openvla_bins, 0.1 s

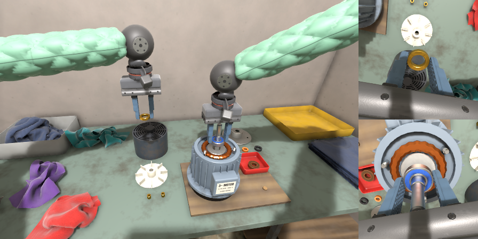R 129 62 585, 0 86 51, -99 7 -12, 45. L -110 -17 558, 0 87 50, -99 6 -12, 33. Camera 567, 0 -86 -50

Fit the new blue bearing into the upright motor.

128 131 130 128 128 128 82 128 128 128 128 128 128 0
